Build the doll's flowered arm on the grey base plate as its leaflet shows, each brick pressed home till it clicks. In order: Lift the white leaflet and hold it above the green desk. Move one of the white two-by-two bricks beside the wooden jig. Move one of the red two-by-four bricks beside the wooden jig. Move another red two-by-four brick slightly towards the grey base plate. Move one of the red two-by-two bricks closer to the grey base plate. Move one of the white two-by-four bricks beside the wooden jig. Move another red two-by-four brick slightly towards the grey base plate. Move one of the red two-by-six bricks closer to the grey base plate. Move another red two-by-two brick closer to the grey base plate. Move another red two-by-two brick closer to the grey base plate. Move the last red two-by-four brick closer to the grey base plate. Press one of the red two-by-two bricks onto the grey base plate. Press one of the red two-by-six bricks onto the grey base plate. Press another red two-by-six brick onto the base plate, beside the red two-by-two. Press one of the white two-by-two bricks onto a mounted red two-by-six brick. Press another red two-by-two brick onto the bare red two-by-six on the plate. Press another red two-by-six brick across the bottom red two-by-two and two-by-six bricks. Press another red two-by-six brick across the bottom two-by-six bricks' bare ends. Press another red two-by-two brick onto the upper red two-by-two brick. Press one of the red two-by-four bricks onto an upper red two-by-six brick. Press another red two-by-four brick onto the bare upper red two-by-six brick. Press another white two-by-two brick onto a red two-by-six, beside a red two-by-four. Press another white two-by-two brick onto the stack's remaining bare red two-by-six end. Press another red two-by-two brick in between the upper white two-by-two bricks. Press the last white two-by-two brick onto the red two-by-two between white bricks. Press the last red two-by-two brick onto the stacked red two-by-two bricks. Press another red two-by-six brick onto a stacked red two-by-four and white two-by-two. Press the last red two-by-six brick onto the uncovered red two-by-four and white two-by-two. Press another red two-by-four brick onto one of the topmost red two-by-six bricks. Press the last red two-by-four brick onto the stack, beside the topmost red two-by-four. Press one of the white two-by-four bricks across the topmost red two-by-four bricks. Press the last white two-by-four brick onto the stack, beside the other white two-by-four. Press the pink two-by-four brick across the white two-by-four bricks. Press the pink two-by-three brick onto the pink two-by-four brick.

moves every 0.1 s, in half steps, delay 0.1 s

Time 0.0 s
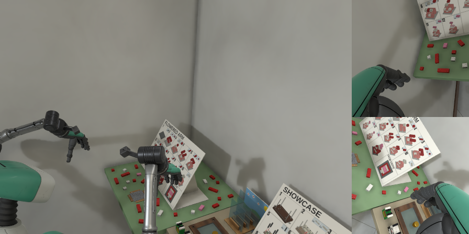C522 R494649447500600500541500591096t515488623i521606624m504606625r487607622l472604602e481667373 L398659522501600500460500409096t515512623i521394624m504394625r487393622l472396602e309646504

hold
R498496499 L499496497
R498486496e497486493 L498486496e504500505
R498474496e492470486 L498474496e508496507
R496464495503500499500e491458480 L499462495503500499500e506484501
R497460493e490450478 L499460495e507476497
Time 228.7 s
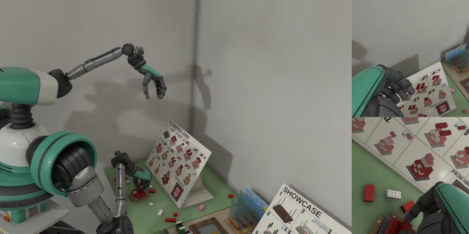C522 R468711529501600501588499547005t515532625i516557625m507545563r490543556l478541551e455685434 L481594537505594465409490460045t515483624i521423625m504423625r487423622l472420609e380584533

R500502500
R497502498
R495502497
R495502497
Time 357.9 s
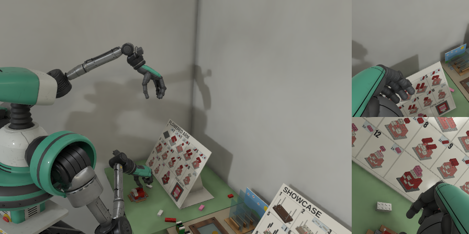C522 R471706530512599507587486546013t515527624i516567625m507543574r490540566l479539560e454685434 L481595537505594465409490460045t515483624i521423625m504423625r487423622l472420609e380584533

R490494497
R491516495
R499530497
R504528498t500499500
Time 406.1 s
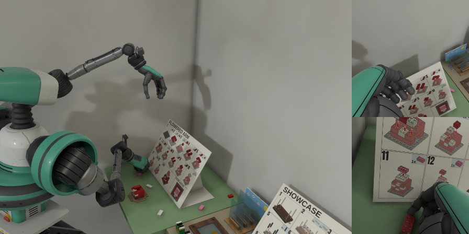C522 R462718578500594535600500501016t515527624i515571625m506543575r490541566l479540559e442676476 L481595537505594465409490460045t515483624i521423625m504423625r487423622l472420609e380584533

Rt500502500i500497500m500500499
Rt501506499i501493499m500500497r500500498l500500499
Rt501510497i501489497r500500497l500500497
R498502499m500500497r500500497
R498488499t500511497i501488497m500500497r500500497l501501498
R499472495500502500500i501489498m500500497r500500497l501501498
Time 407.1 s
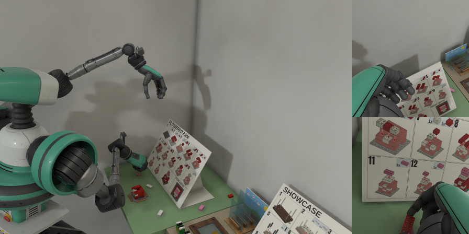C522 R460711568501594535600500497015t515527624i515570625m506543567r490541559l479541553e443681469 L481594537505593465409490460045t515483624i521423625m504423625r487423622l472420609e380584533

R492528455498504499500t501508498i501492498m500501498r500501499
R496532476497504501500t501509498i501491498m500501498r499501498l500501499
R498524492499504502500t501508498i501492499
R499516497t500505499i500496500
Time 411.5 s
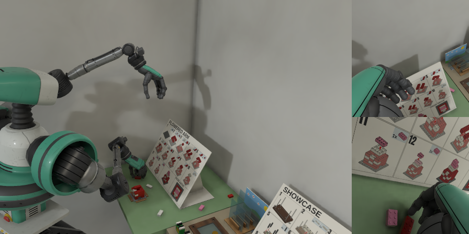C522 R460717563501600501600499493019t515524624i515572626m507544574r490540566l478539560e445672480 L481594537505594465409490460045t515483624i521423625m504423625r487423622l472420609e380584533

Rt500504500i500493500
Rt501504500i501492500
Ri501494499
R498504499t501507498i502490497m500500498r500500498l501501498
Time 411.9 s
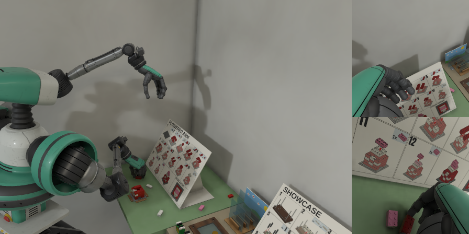C522 R460717563501600501600499493016t515527625i514570627m507544574r490540566l478539560e445672480 L481595537505594465409490460045t515483624i521423625m504423625r487423622l472420609e380584533

Rt501512496i502487496m500500497r500500497
Rm500500497r500500497l501501497
R498498499t501512497m500500497r500500497
R499482497500496500500m500500497r500500497l500500498
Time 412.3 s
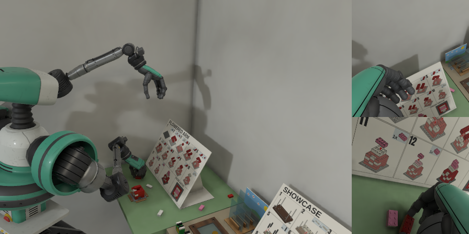C522 R460717563501600501600499493014t515527624i515569625m507544571r490540563l479540557e445672480 L481595537505594465409490460045t515483624i521423625m504423625r487423622l472420609e380584533

R502462489500490500500m500500497r500500497l500500498
R507448457500476500500
R511446420500464500500t500512497m500500497r500500497l500501498
R512456391500454500500
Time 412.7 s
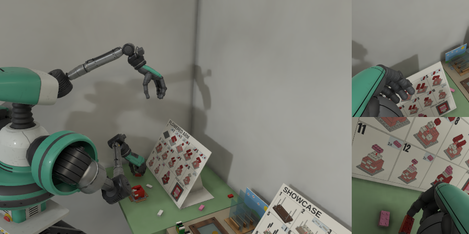C522 R461709557501600501600499505015t515527624i515569625m507544568r490540560l479540555e453676470 L481595538505593465409490460045t515483624i521423625m504423625r487423622l472420609e380584533

R515468378500452500500m500500497r500501497l500501498e577516364
R514478380498454499500e573500364
R510484394498458499500t501512497m500501498r500501498l500501498
R506498424498468499500
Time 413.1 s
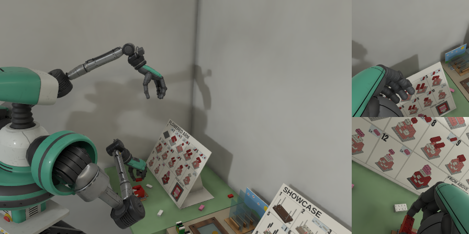C522 R463703533501600501592498538015t515527624i515569625m507544564r490541557l478541552e467677442 L481595537505594465409490460045t515483624i521423625m504423625r487423622l472420609e380584533

R503508455500480500500
R501508479499490502500m500500499r500502499
hold
hold
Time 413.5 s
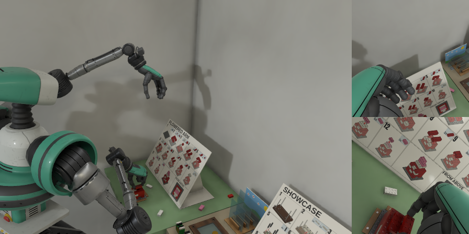C522 R464703524501600501587499550015t515527624i515569625m507545563r490542556l478542551e470675433 L481595537505593465409490460045t515483624i521423625m504423625r487423622l472420609e380584533

R500500500
hold
R499506497498502499500
R499510497498504499500
R498512499
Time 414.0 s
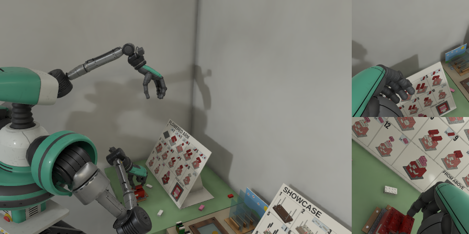C522 R464704524501600500587499549015t515527624i515569625m507545563r490543556l478542551e470676433 L481595537505594465409490460045t515483624i521423625m504423625r487423622l472420609e380584533

R499512502
R498510503
R498506503
R498504503
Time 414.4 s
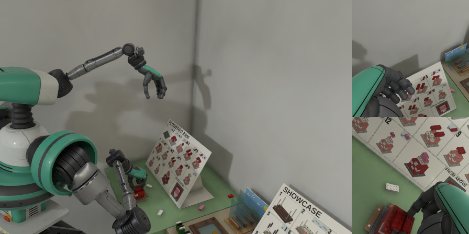C522 R464707524501600500588499548015t515527624i515569625m507545563r490543556l478542551e469676433 L481595537505594465409490460045t515483624i521423625m504423625r487423622l472420609e380584533

R499506502
R502506501
R503504502
R507504504
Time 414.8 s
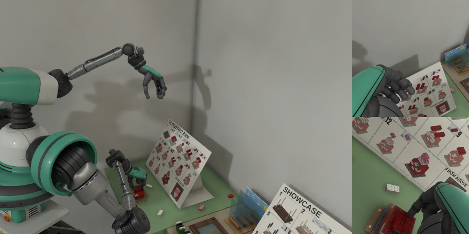C522 R464707525501600501588498548015t515527624i515568625m507545563r490543556l478542551e469676433 L481594537505594465409490460045t515483624i521423625m504423625r487423622l472420609e380584533

R507504504
R505504503
Rt502513497
hold
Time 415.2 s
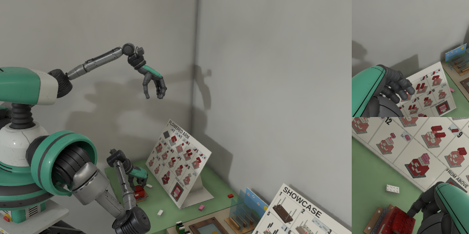C522 R464707525501600500587499548016t514526624i515568625m507545563r490543556l478542551e469676434 L481594537505594465409490460045t515483624i521423625m504423625r487423622l472420609e380584533

hold
R499504497t501507499i501495499
R498502496t499500500i500501500
R498502496t500499500
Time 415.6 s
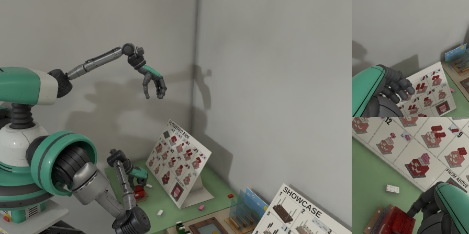C522 R464707525501600500588499548016t515526624i515568625m507545563r490543556l478542551e469676433 L481594537505594465409490460045t515483624i521423625m504423625r487423622l472420609e380584533

Rt500498500i500501500
R499496497t500497500i500501500
R498490499t500497500i500502500
R500480500t500495500i500504500m500499504r500499504l501498502
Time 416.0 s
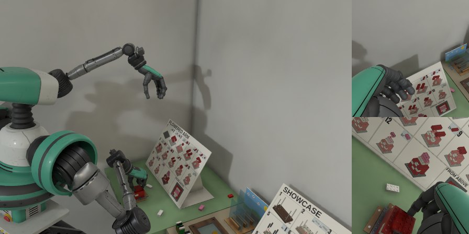C522 R464707524501600500588499548020t515523624i515570625m507545563r490543556l478542551e469676433 L481595537505593465409490460045t515483624i521423625m504423625r487423622l472420609e380584533

R503472502i500504500m500499506l500499502
R517470506503500495500m500500507r500498507l500498506
R531476511506500490500m499500506l500500504
R532484510506500487500m499500505r499501503l500500502
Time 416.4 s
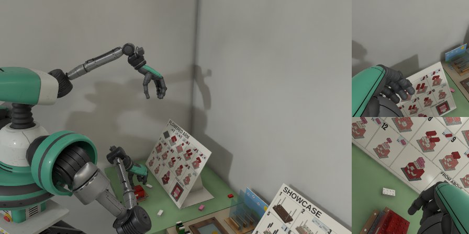C522 R465702525502600501588497548025t515519624i515574625m507544568r490542560l478540554e470675434 L481595537505593465409490460045t515483624i521423625m504423625r487423622l472420609e380584533

R522490506504500489500m500500504r500500502l500500502
R510496503m500500502r500500502
Rm500500501
R500500500r500499501l501500501
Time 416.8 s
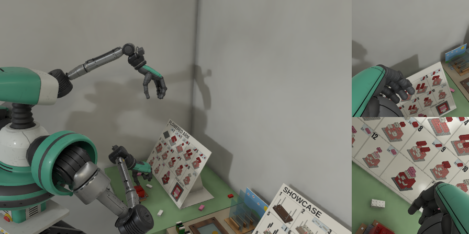C522 R471699527509599504587490548026t515519624i515575625m506544574r490541565l478540558e472674434 L481595537505594465409490460045t515483624i521423625m504423625r487423622l472420609e380584533

Rr500499501
R500502500
R498512499502500501500l500499501e504496493
R497522498
R499526497
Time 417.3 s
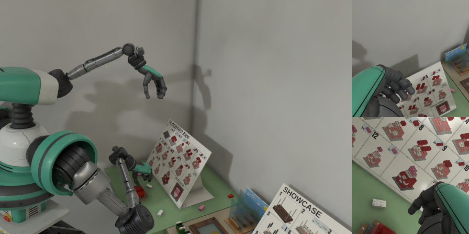C522 R470702527509599505587490548026t515519624i515575625m506543574r490540566l478539559e472674433 L481594537505594465409490460045t515483624i521423625m504423625r487423622l472420609e380584533

R501526498
R502526497
R504534498
R505534499t501500501
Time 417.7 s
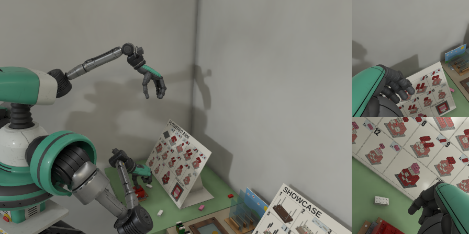C522 R470704526508599506587490548025t514519624i515575625m506543574r490540566l478539560e472674432 L480594537505594465409490460045t515483624i521423625m504423625r487423622l472420609e380583533

R505530499t502499501
R504512498
R502492501t502499502
R503490511
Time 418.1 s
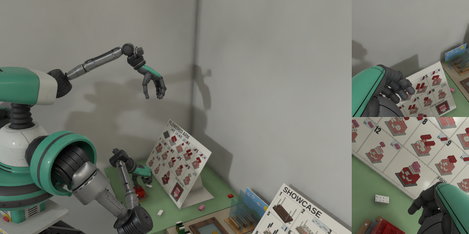C522 R470704526507600504587491548025t516519624i515575625m506543574r490540566l478539560e472674433 L481595537505593465409490460045t515483624i521423625m504423625r487423622l472420609e380584533

R505496519
R504518512502500497500t499500499
R505534503t499500499
R505536496
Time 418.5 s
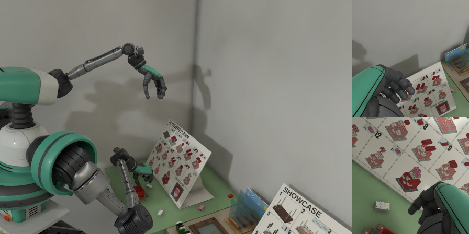C522 R471704529509599506587489548026t514518624i515575625m506543574r490540566l478539560e471675434 L480594537505594465409490460045t515483624i521423625m504423625r487423622l472420609e380583533

R505530496
R504512500
R503492499e507496504
R498490492t500499501
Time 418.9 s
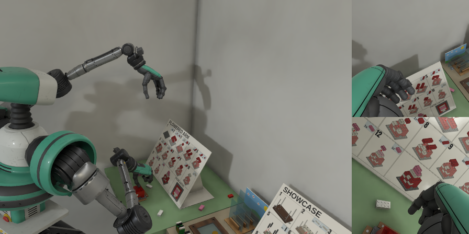C522 R471704529508600505587490548026t515519624i515575625m506543574r490540566l478539560e471675435 L481595538505593465409490460045t515483624i521423625m504423625r487423622l472420609e380584533

R491496483
R492518486
R500534493
R505534496
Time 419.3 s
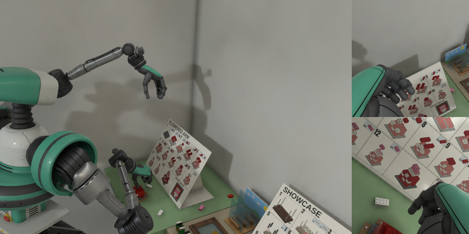C522 R470704527509599507587489548025t515520624i515575625m506543574r490540566l478539560e472674432 L480594537505594465409490460045t515483624i521423625m504423625r487423622l472420609e380583533

R505530499t500499501
R504512500t499497501
R502490501
R502478501t499496501
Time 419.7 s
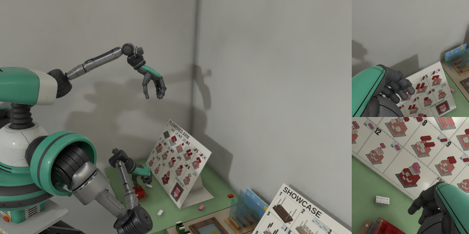C522 R470703527508600505587490548025t515520624i515575625m506543574r490540566l478539560e472674433 L481595538505593465409490460045t515483624i521423625m504423625r487423622l472420609e380584533

R503470499t499498501
R501480498t500500501
R498492499498500499500t500501500
hold
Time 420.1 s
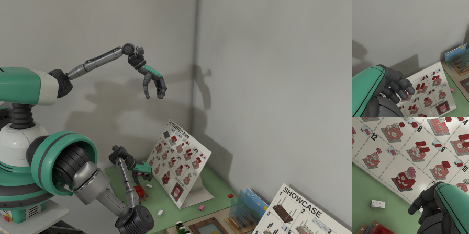C522 R470699527509599505587489548026t515518625i515575625m506543574r490540566l478539560e472674434 L481594537505594465409490460045t515483624i521423625m504423625r487423622l472420609e380584533

hold
hold
hold
R507482497497498510500t500503499i500498500
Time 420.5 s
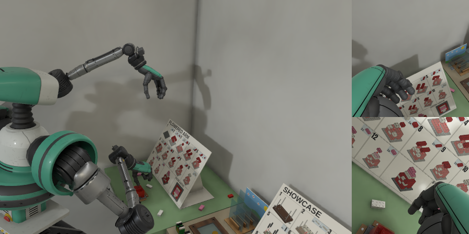C522 R471699527509599505587490548026t515518625i515575625m506543574r490540566l478539560e472674434 L481595537505594465409490460045t515483624i521423625m504423625r487423622l472420609e380584533

R518466494493494519500t501512498i501489499m500500499r500500498l501501499
R539458477499482521500t500503500i500497500m500500501r499500500l501500500e535464458
R557460455508470514500t500511498i501489498m500500499r500500498l500500499
R563482430509462508500t499495501i499504501m500500501r500500501l500500501
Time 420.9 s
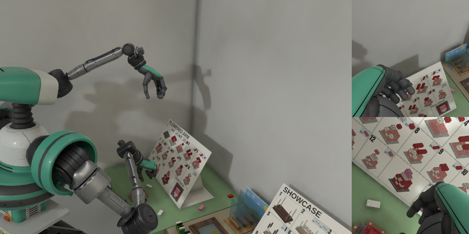C522 R478692522496600505581500559015t515526624i515568625m506543574r490540565l479539559e478667425 L481595538505593465409490460045t515483624i521423625m504423625r487423622l472420609e380584533

R557508417505458503500
R545524425503460499500
R533530441501464498500
R525536450499468497500e499422439
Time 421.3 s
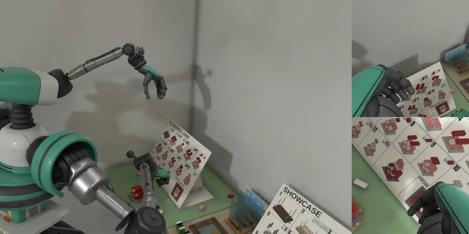C522 R487695507494600505561499580022t515521625i515572626m506543574r490540566l479539560e483644399 L481594537505594465409490460045t515483624i521423625m504423625r487423622l472420609e380584533

R522542452496468495500e479474450
R520556451496468491500e471498459
R514560457496472488500e476502469
R505552473498484492500e488502486
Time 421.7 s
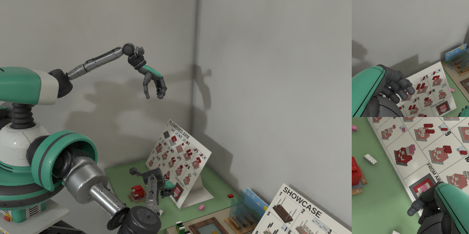C522 R491706497499600502540499592022t514521625i515572626m506543574r490540566l479539560e479641391 L481594537505593465409490460045t515483624i521423625m504423625r487423622l472420609e380584533

R502534489500494496500e495506497
R501516498e498504499
Re499504502
hold
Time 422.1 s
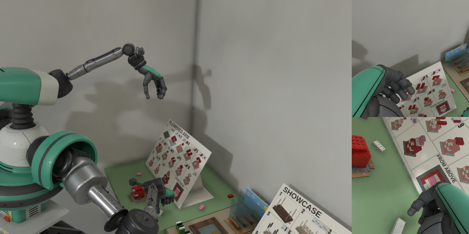C522 R492711496501600502538498593022t514521625i515572626m506543574r490540566l479539560e478641390 L481595538505593465409490460045t515483624i521423625m504423625r487423622l472420609e380584533

hold
R496512500499500502500
R492524502497500501500
R495528501
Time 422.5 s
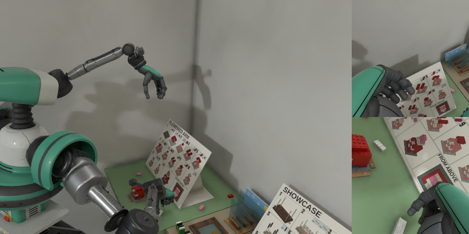C522 R491713496500600501538499593022t514521625i515572626m506543574r490540566l479539560e479642391 L481595537505594465409490460045t515483624i521423625m504423625r487423622l472420609e380584533

R497524501
R498516499
R500508500
R500504500
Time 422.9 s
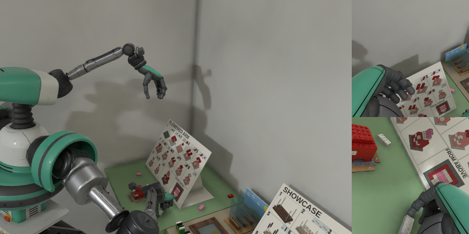C522 R491717496500600500538500593022t515521625i515572626m506543574r490540566l479539560e478644392 L481594537505594465409490460045t515483624i521423625m504423625r487423622l472420609e380584533

hold
hold
Rt500505500i500495500
Rt500507500i500493500
Ri500492500
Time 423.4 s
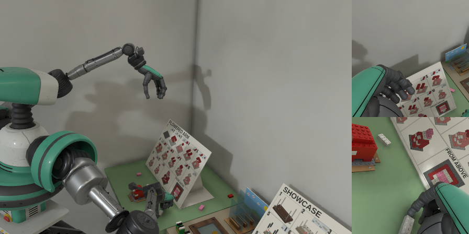C522 R491717496500600500538500593019t514522625i515569626m506543574r490540566l479539560e478644392 L481594537505594465409490460045t515483624i521423625m504423625r487423622l472420609e380584533

Rt501507500i501492500
Rt501505499i501494499
R500504500t501509498i501490497m500500498r500500498l500500498
Rt501514496i502487495m500500497r500500497l501500497
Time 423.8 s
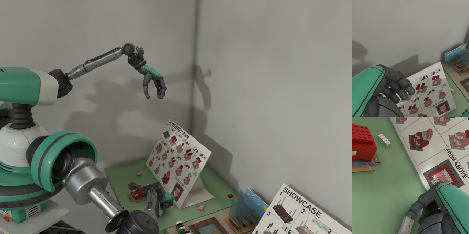C522 R491717496500600500538499593017t515523625i515566626m506543574r490540566l479539560e478644392 L481595537505594465409490460045t515483624i521423625m504423625r487423622l472420609e380584533

Ri502488496m500500497r500500497
Rm500500497r500500497l501501497
Ri501489497m500500497r500500497
R500500500500498500500
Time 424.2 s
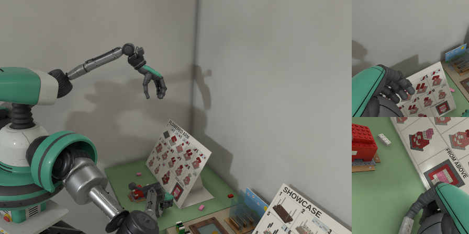C522 R491717496500600500538500593016t514523624i515565625m506544570r490540562l479540556e478644392 L481594537505594465409490460045t515483624i521423625m504423625r487423622l472420609e380584533

R500486500500496500500m500500497r500500497l500500498
R495468504502492501500
R475452522502476501500t502513497m500500497r500501497l500500498
R457450540501460498500
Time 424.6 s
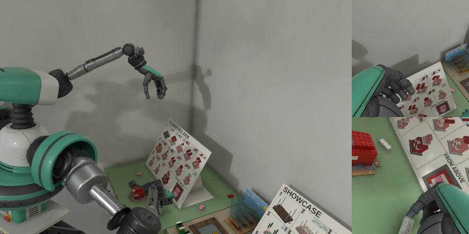C522 R489711498500600501529499596016t514524624i515565625m506544567r490540559l479540553e481638393 L481595537505594465409490460045t515483624i521423625m504423625r487423622l472420609e380584533

R453462547501458498500m500500497r500501498l500501498e533474538
R457476544500464500500e509530528
R455484543502468501500e495562527
R448484548502462501500t501513497m500501499r499501499l500501499e493572538
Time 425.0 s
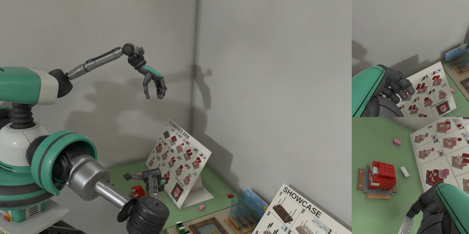C522 R479706507500600501503499600016t515524624i515565625m507544564r490541557l478541552e485641400 L481595538505593465409490460045t515483624i521423625m504423625r487423622l472420609e380584533

R436480560502452501500
R431478568500448500500
R433482565500452500500r500502499
R446492551503460499500
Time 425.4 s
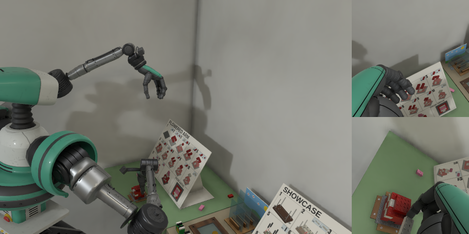C522 R466702520500600500468500595016t515524624i515565625m507545563r490542556l478542551e484657415 L481595537505594465409490460045t515483624i521423625m504423625r487423622l472420609e380584533

R464504532503472499500
R481508516502484501500
hold
R499500502
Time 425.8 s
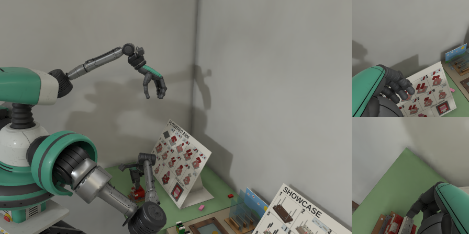C522 R461703525499600501455499589016t515524624i515565625m507545563r490543555l478542551e483661421 L481595537505594465409490460045t515483624i521423625m504423625r487423622l472420609e380584533

R500500500500500500500
hold
hold
R502502501500496500500
R501506503500494500500
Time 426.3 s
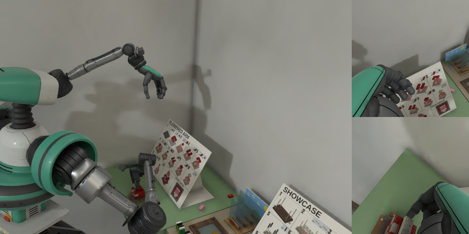C522 R461703525499600501454499589016t515524624i515565625m507545563r490543555l478542551e483661422 L481595537505593465409490460045t515483624i521423625m504423625r487423622l472420609e380584533

R501508503500494500500
R502506501
R500504500
R498504499
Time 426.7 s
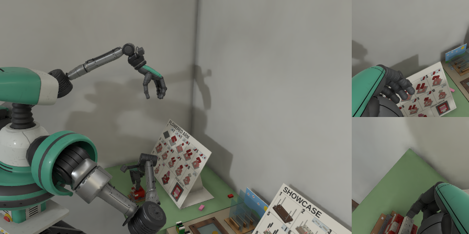C522 R461705526499600501451499587016t515524624i515566625m507545563r490543555l478542551e482662423 L481595537505594465409490460045t515483624i521423625m504423625r487423622l472420609e380584533

R500504496
R503504495t500513497
R503504495
R504504493
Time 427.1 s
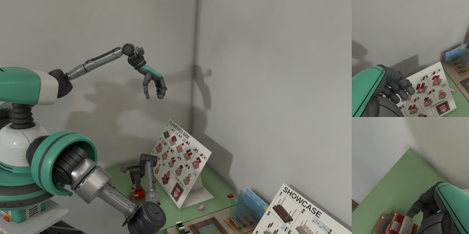C522 R461705525499600501451499587016t515525624i515566625m507545563r490543555l478542551e482661422 L481595537505593465409490460045t515483624i521423625m504423625r487423622l472420609e380584533

hold
hold
hold
R498502499500502500500
R496502500
